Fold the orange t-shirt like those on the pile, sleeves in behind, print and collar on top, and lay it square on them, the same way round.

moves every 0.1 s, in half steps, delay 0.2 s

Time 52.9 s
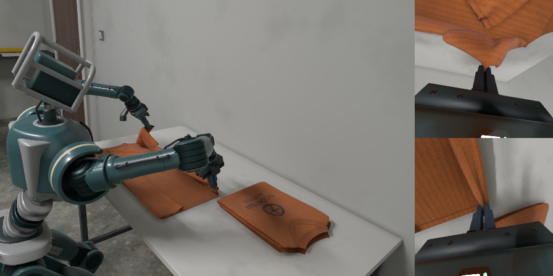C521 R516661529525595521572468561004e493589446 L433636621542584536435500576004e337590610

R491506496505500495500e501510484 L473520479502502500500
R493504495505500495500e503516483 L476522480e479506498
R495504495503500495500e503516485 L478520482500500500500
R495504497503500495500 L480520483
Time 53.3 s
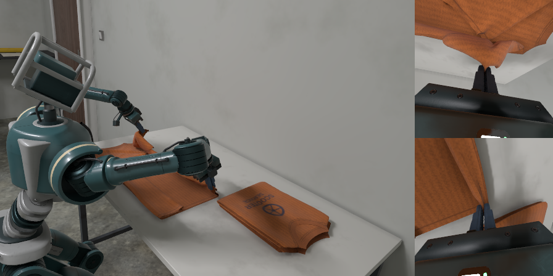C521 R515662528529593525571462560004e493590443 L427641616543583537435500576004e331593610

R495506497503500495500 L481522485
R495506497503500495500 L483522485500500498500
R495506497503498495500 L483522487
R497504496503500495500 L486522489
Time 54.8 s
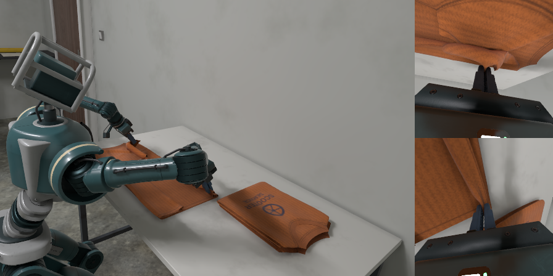C521 R513665526536588530567453557004e493594438 L419652609544582537435500576004e324599610

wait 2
R500502500498500502500 L495504495
R500502498495500507500 L490508492498500500500
R498502498493500507500 L486510489498500502500
R498504498492500510500 L483512487498500502500
R500506498490500510500 L481514485496500503500
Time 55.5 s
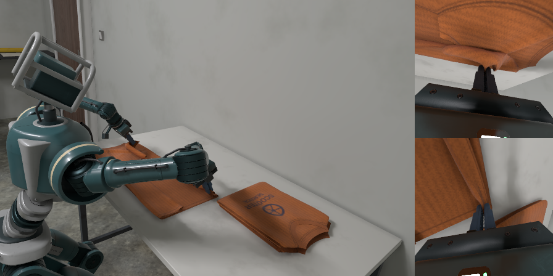C521 R512665526532591528569457559004e494594439 L417654607543582537435500576004e323599610

R498504498490500510500 L481516485496500503500
R497504496492500512500 L481516485497500505500
R497504496492500512500 L480516483497500505500
R498504498492500510500 L483516485497500505500
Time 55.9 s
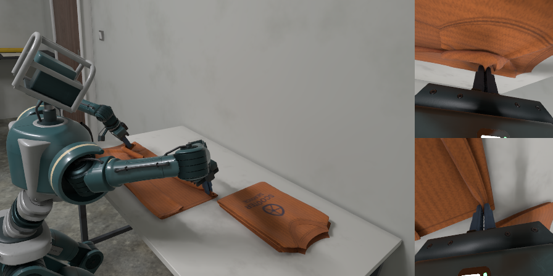C521 R512666525524595521572468561004e494594442 L413657604541584535435500576004e320601609

R498504498492500510500 L486516489497500505500
R498504498492500510500 L488514490
R498502498493500507500 L490512492498500502500
L493508495e498494498
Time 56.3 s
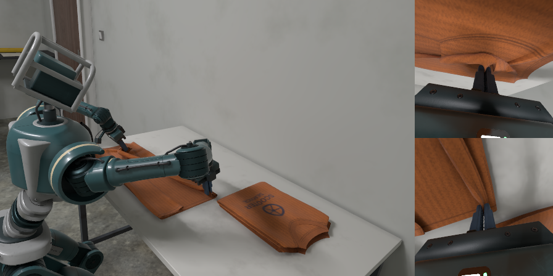C521 R512667525518597516574476563004e494594444 L410660601539586533435500576004e320602609

Re499494504
hold
hold
R500502500
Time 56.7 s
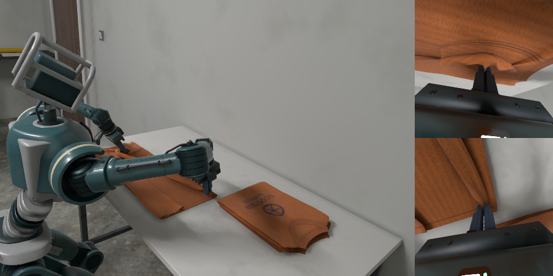C521 R511667525516598513574479564004e494593446 L409661600538586533435500576004e319602609

hold
hold
hold
R500500500496500503505 L500498500500500500510
R500500502493500507515 L500500500500500500519
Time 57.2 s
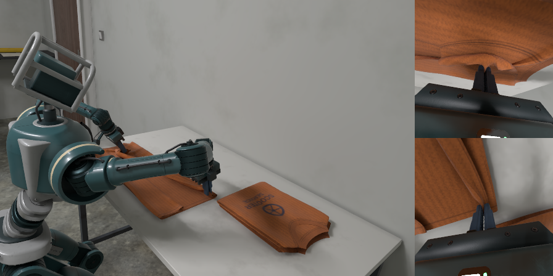C521 R511667525516598514574479563004e494593446 L409661600538587533435500576004e319602609

R500502502494500509500 L500500500
R502502500494500509512 L500500498500500500515
R502500500493500507500
R500500502493500507510 L500500500500500500513
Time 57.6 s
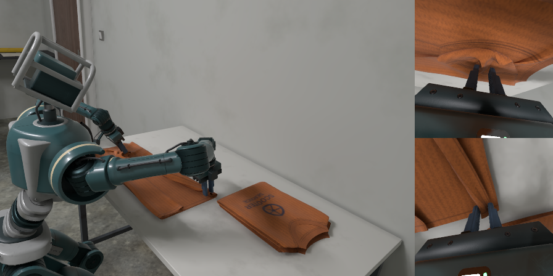C521 R511667525510599509575486564024e494594448 L409661600538587533435500576027e319602609

R500502500493500507500
R500500500493500507510 L498500500500500500513
R500500500494500509500 L498500498
R500500502493500507500
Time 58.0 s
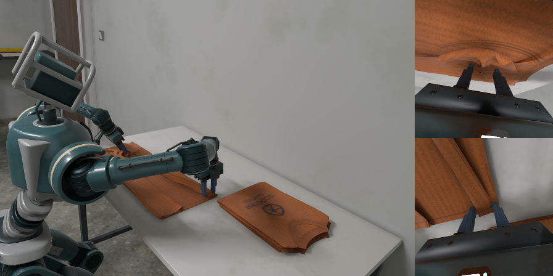C521 R512667525504600503576495565047e495594452 L409661600538587533435500576053e319602609

R502502500495500505500
R500500500
hold
hold
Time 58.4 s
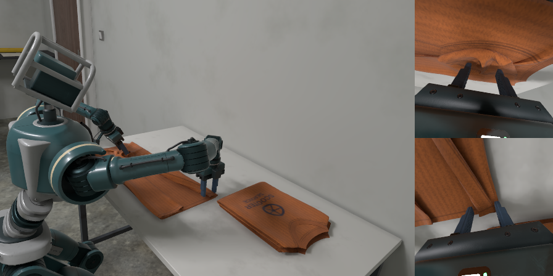C521 R512668525499600500576501565047e495595454 L409661600538586533435500576056e319602609

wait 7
L502504502
R502500502 L507508503500500500496
L509512502
L509514502
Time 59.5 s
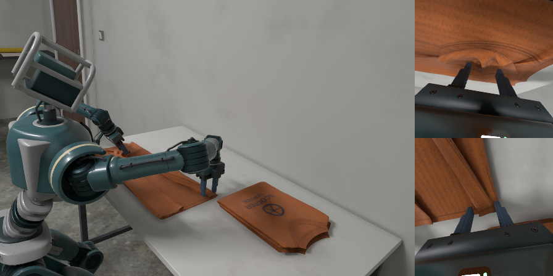C521 R512667525500600500576500565047e495595454 L409662600538586533435500576052e320602609

L509512502
R502500502 L506510501
hold
hold
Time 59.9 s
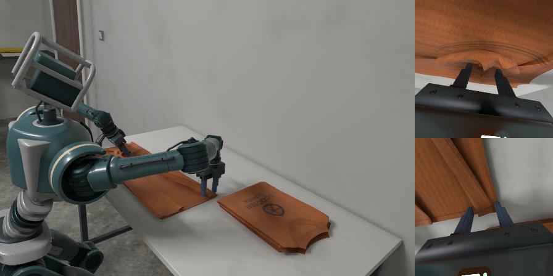C521 R512667525500600500576500565047e495595455 L411665601538586533435500576052e322602610

L500500500
R500500500500500500490 L500500500500500500489
hold
hold
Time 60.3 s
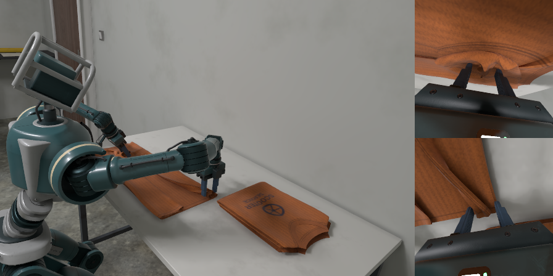C521 R512667525499600500576500565044e495595455 L411665601538586533435500576049e322602610

hold
R500500500500500500490 L500500500498500500491
R500500500500500500490
hold
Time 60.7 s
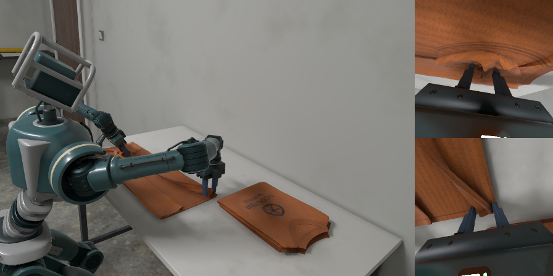C521 R512667525499600500576500565028e495595455 L411665601538587532435500576032e322602610

hold
R500500500500500500492 L500500500502500500491
hold
L500500500500500500500
hold
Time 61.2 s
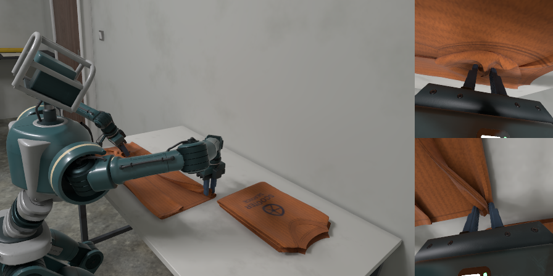C521 R512667525499600500576500565019e495595455 L411665601538586533435500576023e322602610

R500500500500500500492 L500500500500500500490
hold
hold
hold
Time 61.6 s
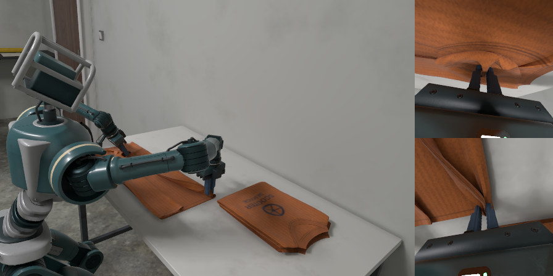C521 R512667525499600500576500565011e495595455 L411665601538587533435500576013e322602610

R500502500500500500494 L500500500500500500494
R500502500500500500494 L500500500500500500494
hold
hold
hold
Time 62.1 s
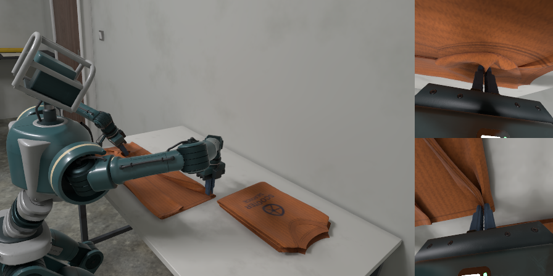C521 R512668525499600500576501565004e495595455 L411665601538587533435500576005e322602610

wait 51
R500498500 L505490505
R500494500 L510480508
R502492502 L512474510
R502494502 L515472513502500498500
R503492504 L520470517
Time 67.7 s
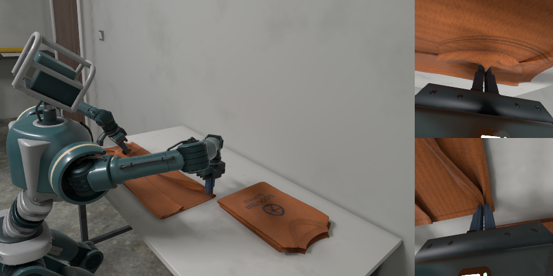C521 R512667525499600500576501565004e495595455 L413661602538587533435500576005e323601610

R503492504 L522470518
R505492503 L525468522
R505492503 L529468525502500498500
R505492505 L534468530
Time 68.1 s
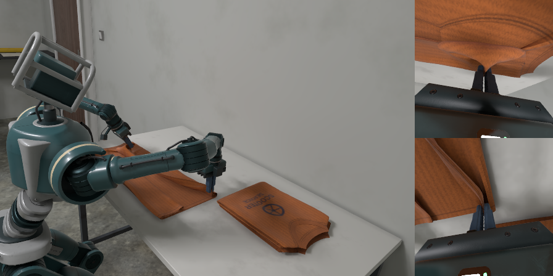C521 R513665526499600500576500565004e494594455 L417655606539586533435500576005e325598610

R507492507 L539468533
R510492508 L546468538502500500500e535478501
R510492510 L549470541e539478501
R512494510 L551476543502500498500e541482500
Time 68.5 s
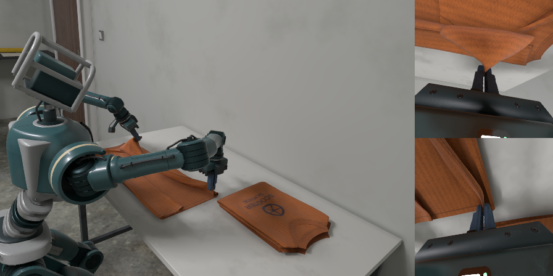C521 R515663527499600500576501565004e494594457 L426647614540585534435500576005e331594611

R512496510 L551484545
R512498510 L551492545
R512500508 L551498543
R512502508 L551502543502500498500
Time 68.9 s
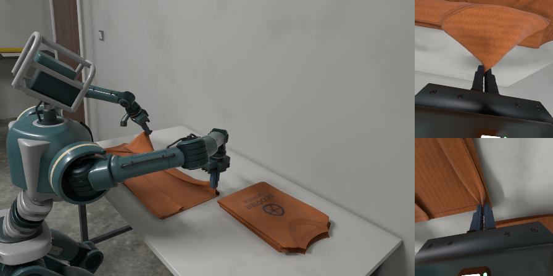C521 R517662530499600500576501565004e494594459 L436643623540585534435500576005e338592611

R510502510 L549502543
R510500510 L549502543e548496495
R512500508 L549502541504498497500e550500494
R512502508 L546502538e546506495
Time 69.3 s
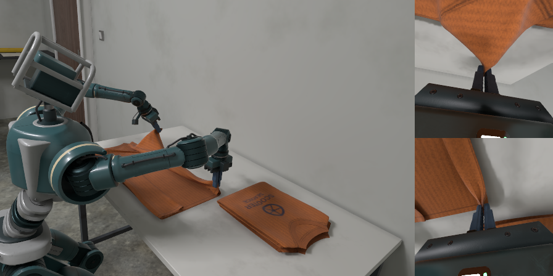C521 R520662532499600500576501565004e494595463 L448644634541585534435500576005e351592611

R508502509 L541508535e544510496
R507502507500500498500 L539512533e544510494
R507504507 L539518531
R507506505 L534522530
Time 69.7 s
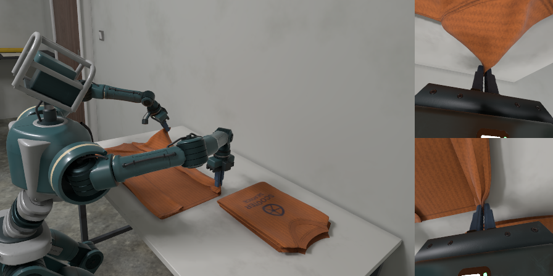C521 R522662533499600500576501565004e493596465 L457645641541584535435500576005e359593610

R507506505 L532526526
R505506505 L529528523
R503506506 L527526521
R505506503 L522524518
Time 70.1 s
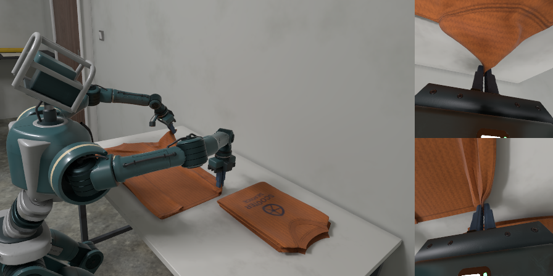C521 R523664535500600500576500565004e493597467 L465651648541584535435500576005e371599608

R505506503 L517520515
L512512508
hold
hold
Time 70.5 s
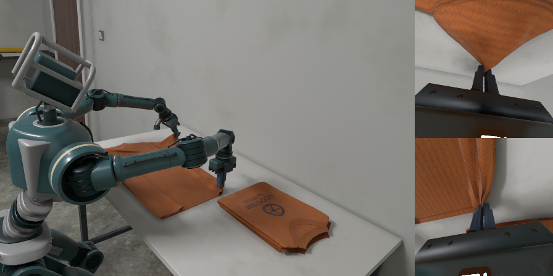C521 R524665535500600500576500565004e493598468 L469656651541584535435500576005e376603607

hold
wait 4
R500498498502500500500 L493492495
R497496496 L486486489
R495494497502500498500 L480482483
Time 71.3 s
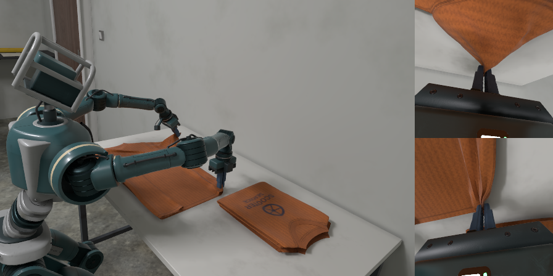C521 R524665535500600500576500565004e493598468 L469655651542584536435500576005e375602607

R495492497503500495500 L476482482
R495492495503500495500 L473480479e465476507
R495494495503500495500 L471480477500500500500
R493496495504500497500 L469482475502500498500
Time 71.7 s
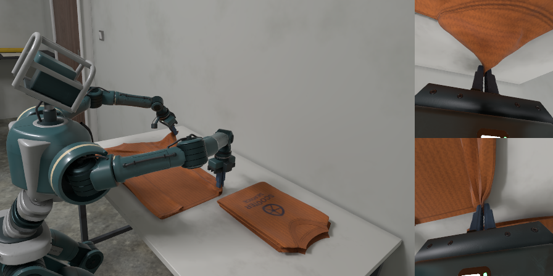C521 R523664535502600502576497565004e494596465 L464651647542584536435500576005e368598609

R493496493504500497500 L466488472
R493494493503500495500 L463488468
R490496492505500495500 L461490467500502498500
R488498492505500495500e498486478 L457492466502502498500e452488505
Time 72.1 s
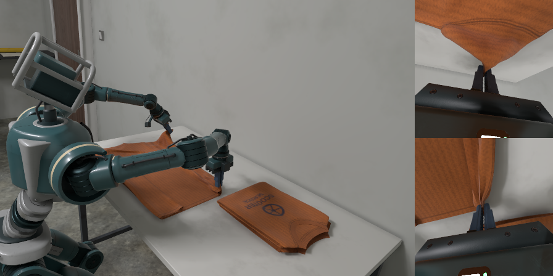C521 R522663533505600504576494565004e494595462 L458648642543583537435500576005e361595610

R490498490503500495500 L456494464502500498500e454488503
R490498490503500495500 L456496464502500498500e454494503
R490500490505500495500 L457500466502500498500e456500502
R488502492505500495500 L459504465502500498500e462504501
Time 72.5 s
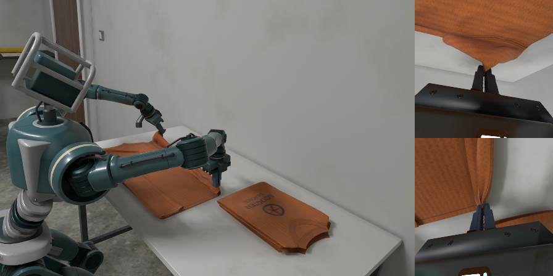C521 R519662531509599508575488564004e494592456 L448646633545581538435500576005e348593611

R488502492505500493500 L461508467502500498500e464506501
R490504492505500493500 L461514469502500498500e464508501
R492504491505500495500 L464514470502500498500e467510500
R492506491503500495500 L468516474502500498500e471510499
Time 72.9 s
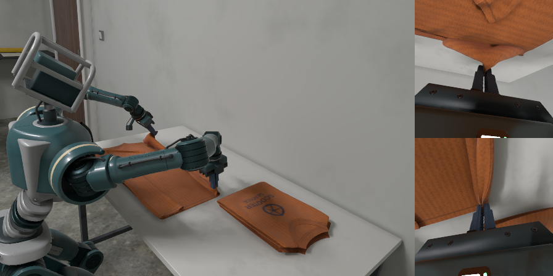C521 R517662529514598512575482564004e494591451 L439647626546579539435500576005e339594612

R491506494503500495500 L473518477502500498500
R491506494504500497500 L476518480502500498500
R493506493504500497500 L478518482502500498500
R495506495 L480518483
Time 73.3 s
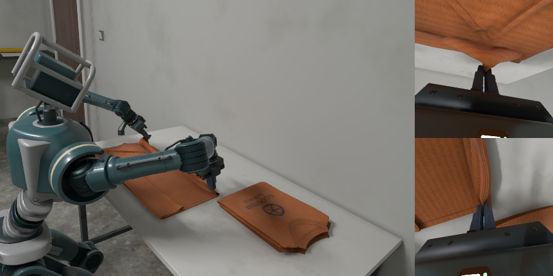C521 R515664528517597515574477563004e494592447 L432651620548578541435500576005e333597611

R495506497502500498500 L483516487
L492510491500500500500
hold
L500500500
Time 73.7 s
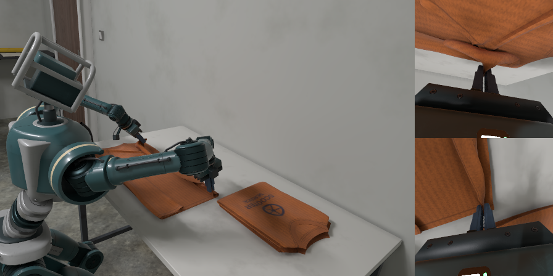C521 R514665527519597516574475563004e494592446 L428654617549577541435500576005e330599611

hold
L500500500
R498502498 L497502496
R495502495 L493506495
R495502493498500502500 L491508494
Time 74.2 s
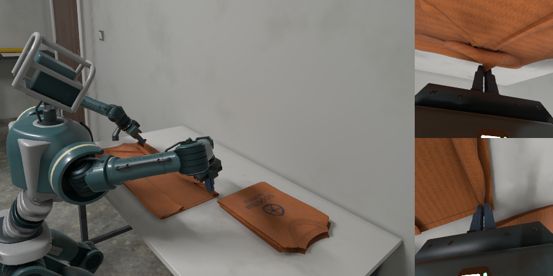C521 R514665527519597517574475563004e494592446 L428655616549577541435500576005e330599611

R495502495 L488508492498500502500
R493504495498500502500 L488508490
R493504493496500503500 L488508490
R493504493 L488510490498500502500
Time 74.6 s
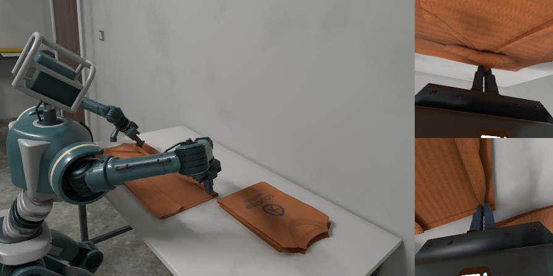C521 R512665526518597516574476563004e494592445 L426656615548578541435500576005e329599611

R493504495498500502500 L488510490
R493504495498500502500 L490508492
R495502495 L493506493
hold
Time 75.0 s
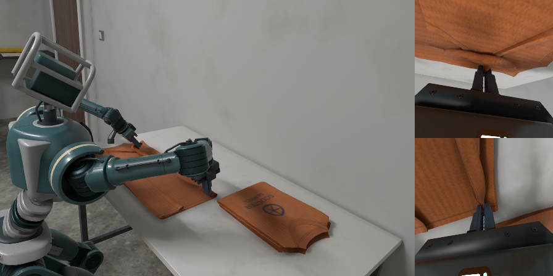C521 R511666524516598514574479563004e494592445 L423658612547578540435500576005e327601611

hold
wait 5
R500502500495500505507 L500500500498500502506
R500502500492500510519 L500500500498500502518
R500500500492500510500 L500500500498500502500
